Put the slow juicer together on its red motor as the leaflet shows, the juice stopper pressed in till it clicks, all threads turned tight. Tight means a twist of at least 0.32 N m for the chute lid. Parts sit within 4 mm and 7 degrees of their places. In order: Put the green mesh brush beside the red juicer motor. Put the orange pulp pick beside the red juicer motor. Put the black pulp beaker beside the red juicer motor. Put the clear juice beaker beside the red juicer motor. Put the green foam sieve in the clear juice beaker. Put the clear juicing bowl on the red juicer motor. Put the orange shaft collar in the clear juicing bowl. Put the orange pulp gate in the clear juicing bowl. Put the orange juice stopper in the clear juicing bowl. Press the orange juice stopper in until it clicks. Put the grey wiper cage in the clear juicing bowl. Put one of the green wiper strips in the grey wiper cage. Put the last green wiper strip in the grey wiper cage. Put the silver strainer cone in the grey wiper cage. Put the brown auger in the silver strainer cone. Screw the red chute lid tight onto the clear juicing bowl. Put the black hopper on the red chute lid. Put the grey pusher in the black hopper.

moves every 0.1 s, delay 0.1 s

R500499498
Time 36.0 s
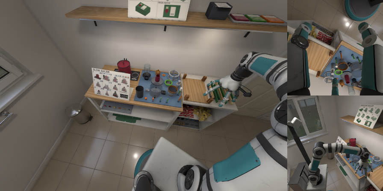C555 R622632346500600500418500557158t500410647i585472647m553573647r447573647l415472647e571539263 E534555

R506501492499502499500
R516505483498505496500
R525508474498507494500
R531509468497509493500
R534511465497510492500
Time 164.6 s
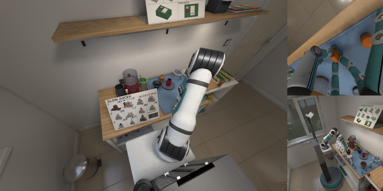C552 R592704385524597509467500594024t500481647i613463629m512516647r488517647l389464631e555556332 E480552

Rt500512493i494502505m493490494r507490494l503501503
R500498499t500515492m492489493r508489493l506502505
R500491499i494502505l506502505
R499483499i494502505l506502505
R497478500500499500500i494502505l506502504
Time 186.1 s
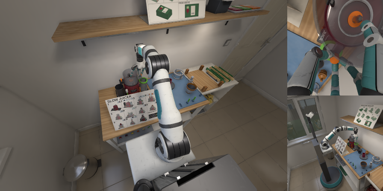C552 R489658441499600497507504600018t500483646i589471645m510513646r490515646l411471645e513570347 E480552

Rt500499500m500499500r500499500
Rm500501500r500501500
Rm501501500r500501500
Rt500500499r500501500
Rt500499500i502500499m501501500r499501500l498499499
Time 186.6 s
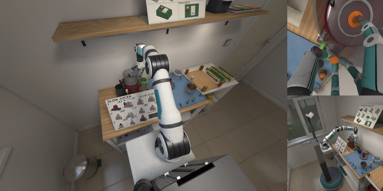C552 R489658441499600497507504600022t500481646i589471645m511515647r489516647l411471645e513570347 E480552

Rt500496500m503504500r497504500
Rt500496500
Ri508497496r498502500l492498496
Ri512496493m501502500l488496493
R501494499i513495492l487496492
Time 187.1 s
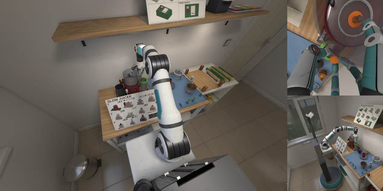C552 R489658441499600496507504600030t500477646i594470642m514518647r486519647l406470643e513570347 E480552

R501486499t500499501i512496492l488496491
R502478498500501501500i510497493l490497493
R504472497500502503500i508497493l493497494
R505472495500504505500l495498496
R505476495500505506500l498499498
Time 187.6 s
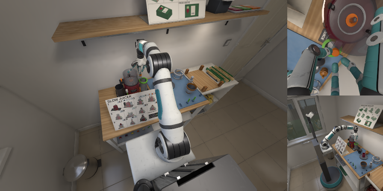C552 R490648440496600497509504600032t500476647i611464631m514519647r486519647l389464631e514567345 E480552

R504484495500504505500l496499496
R502492497i502499498l497499497
hold
Rl497499497
Ri504499496
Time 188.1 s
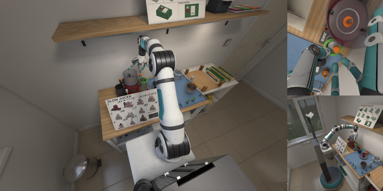C552 R490643439491600497513504599032t500476647i609464633m514519647r486519647l389464631e517563342 E480552

Rt500497501i503500498m502503501r498503501l499500499
R501499499500501500500t500481505i496502503m511516505r489515505l506502505
R501499499t500461505i486505509m525535505r475535505l516505511
Rt500444500i479507513m534546500r467546500l522507514
Rt500454495i481506510m529540495r471540495l518506509
Rt500471494i488504506l510503504
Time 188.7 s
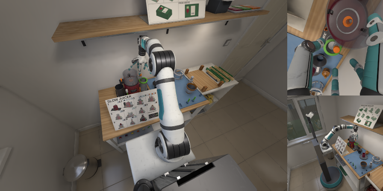C552 R490643439491600497514504599104t500439653i598468640m535548653r465548653l404469643e517563342 E480552

Rt500488496
hold
hold
hold
hold
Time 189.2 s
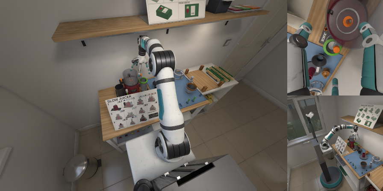C552 R490643439491600497514504599158t500410646i586472646m552572647r448572647l415472647e517563342 E480552

R500493497500503503500t500504500i496501500m498497500r502498500l503501500
R499489494499506506500t500509503i488504504m493490504r507490504l512504504
R496489492498510507500t500502500i499500500m500499500r501499500l501500500
R492493491497513508500t500502501i496501501m498497501r502496501l503501501
R487494492497514507500t500513502i480506503m488484503r512484503l518506503
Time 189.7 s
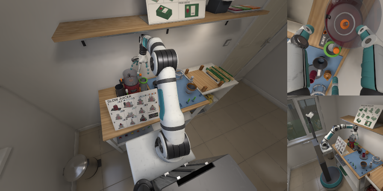C552 R489640437484599497522507597150t500416648i579475648m549567649r451567649l421474649e518560340 E480552

R482496493496515505500t500499499i502499498m501502498r498502498l497499498
R474498494494515503500i506498498m504505498r496505498l495498498
R469501496493514501500
R471505498494511499500l495499498
R476507498495507499500r499502499
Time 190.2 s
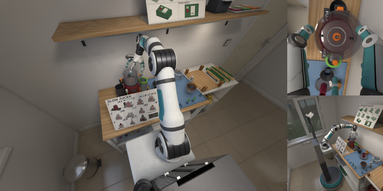C552 R477638434475597494547518586153t500415647i580474647m550568648r450568647l420474648e515561340 E480552

R487505498l499500499
R497501499500501500500
hold
R502498499500500500500
hold
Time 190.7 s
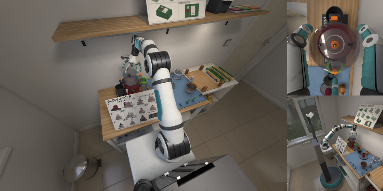C552 R470641434476597491553521582156t500414646i581473647m551569647r449570646l418473647e512564342 E480552

hold
R501508499
R502515499
R501517499
R501514499
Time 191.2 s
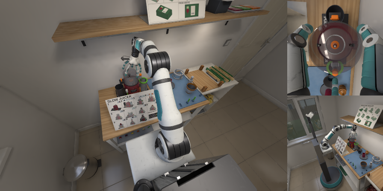C552 R470644434476597491553521582157t500414646i581473647m551570647r449570646l418473647e512564343 E480552

R501512499500500501500
R502509499499500502500
R502508499499500503500
R501512499499500503500
R500515499498500504500r501499501
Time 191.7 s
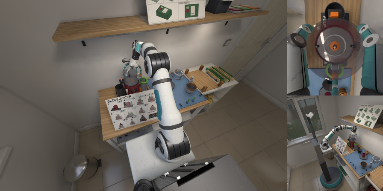C552 R470649434474596491553522582157t500413646i582473647m551570647r448571646l418473647e512566344 E480552

R500519498497500505500
R501519498t500501501
Ri500501500
Ri500501500
Rr501500501
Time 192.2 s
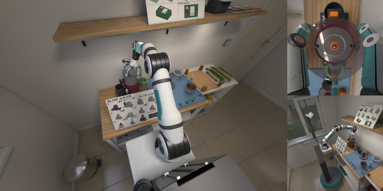C552 R470649435474596492553521582158t500412646i583473646m551570647r449569646l418473647e512566345 E480552

R500517498t500503501r501501502
R500510498497500503500
R500502498498500502500t500504502
R501493499499500502500t500503501
R502483499500500501500i499501501
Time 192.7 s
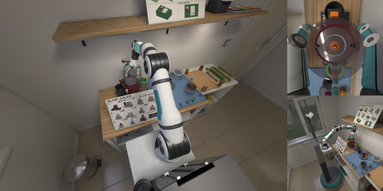C552 R470649434476597491554521582157t500413647i583473646m551570647r450570648l418473647e512566344 E480552

R502477498r500500499
R501478497t500499499
R501487498t500498499
R501495500
hold
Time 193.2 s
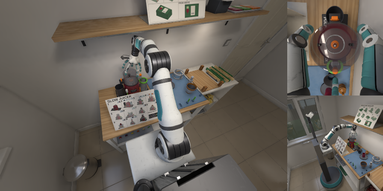C552 R470641434476597491553521582156t500415647i582474647m551570647r450570647l418473647e512563342 E480552

Rr499500500
R503500499
R509499504499503500500
R516499509499507499500
R523500514499511499500
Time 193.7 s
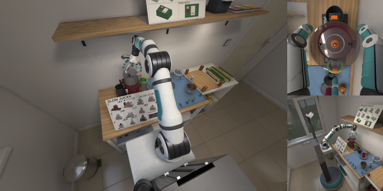C552 R471640435476597491555521581157t500414646i582474647m551570647r449570647l418473647e513564343 E480552

R527499517499514499500
R528499518499515499500
R527499517500514499500
R523499514500512500500
R517500510500509500500i500499499
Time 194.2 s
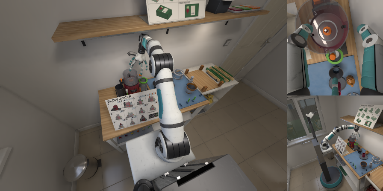C552 R485640444476597495573521565157t500414646i582474647m551570647r449570647l418473647e518568347 E480552

R509499505500505500500
hold
Ri501500500
hold
hold
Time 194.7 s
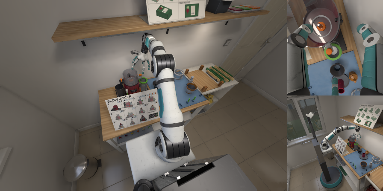C552 R489641447475597497579522558157t500414646i582473646m551570647r449570647l418473647e520570348 E480552

hold
Rt500506503i497501502m498498501r502497501l503501502
Rt500531509i483507507m491488506r510488506l516507507
Rt500562508i465514510m479472509r522472510l534515510
Rt500584494i450520507m467455507r534458507l549522507
Rt500585473i456518503m473464504r529464503l543519503
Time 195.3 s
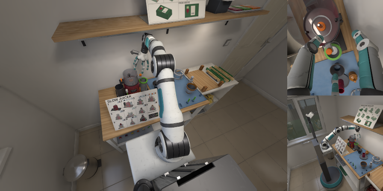C552 R489641447475597497579522558102t500456657i562481655m539554654r461555654l437482655e520570348 E480552

Rt500554475r518478500
Rt500524484i487505499m494492499l513505499
Rt500507494i494502499m495494499r503496500l506502499
Rr504495499l503501499
B500499500
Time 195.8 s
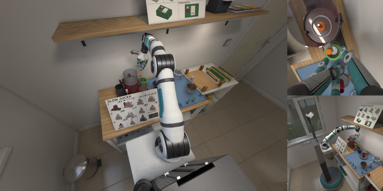C552 R489641447475597497579522558039t500525631i526496656m516524656r485526656l473498656e520570348 E480552

B500493500
Rr501499500 B500484500
B500474501
B500466501
B499459500
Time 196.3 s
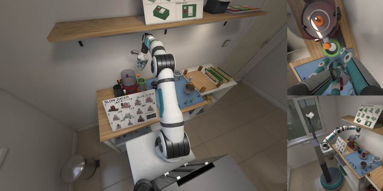C552 R490640447475597497579522558035t500526630i526496656m514521656r487522655l474498655e519570348 E480552

B499452500
B499446501
B500441501
B500437501
B499434501
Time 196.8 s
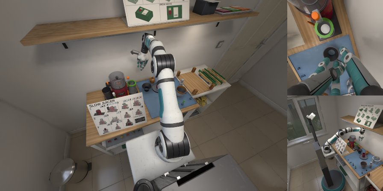C552 R489640447475597497579522558035t500526630i526496656m514521656r488522655l474498655e517570347 E480552

B499432501
B499430501
B499430501
B499431501
B500433500
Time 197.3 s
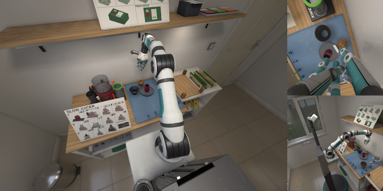C552 R489641447475597497579522558035t500526630i526496656m514521656r488522655l474498655e516570347 E480552

B500436501
B499440501
B499445501
R500499498 B499452500
B500459500
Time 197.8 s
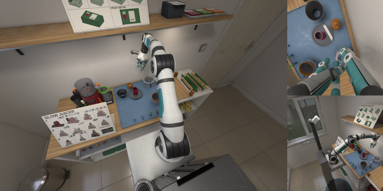C552 R489641447475597497578522558035t500526630i526496656m514521656r488522655l474498655e516570347 E480552

B500466501
B500473501
B500481500
B500490500
hold
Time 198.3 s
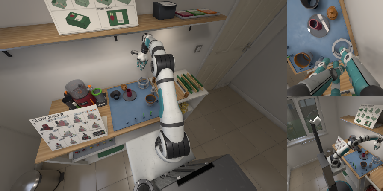C552 R489641447475597497578522558035t500526630i526496656m514521656r488522655l474498655e518570348 E480552

hold
hold
hold
hold
hold
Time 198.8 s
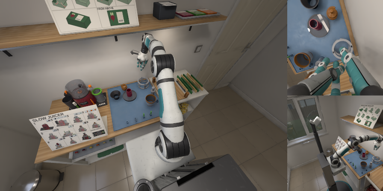C552 R489641447475597497579522558035t500526630i526496656m514521656r488522655l474498655e520570348 E480552

hold
hold
R503513502500503498500
R505527505499505495500
R506539508499507493500
R507544510500509492500
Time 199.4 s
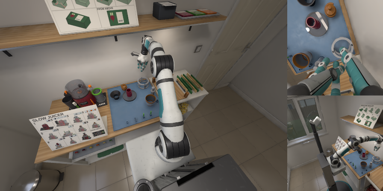C552 R490647448479598497581519555035t500526630i526496656m514521656r488522655l474498655e519572350 E480552

R508547510500509492500
R508547510500509492500
R508547510501510492500
R507547509501509492500
R506540506501507494500
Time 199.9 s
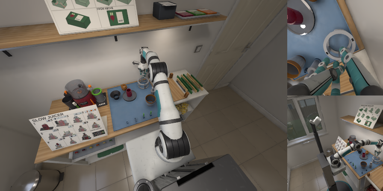C552 R494672454493600499592507540035t500526630i526496656m514521656r488522655l474498655e516587357 E480552

R504531504501505496500
R503516501
R501505499501500499500
R501498499
hold
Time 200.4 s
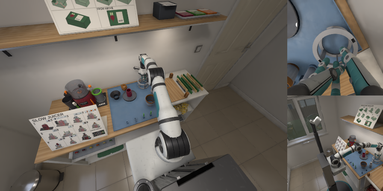C552 R496687456500600500595500533035t500526630i526496656m514521656r488522655l474498655e515596360 E480552

R501501499
R500509499
R500518499
R500524499
R501527499
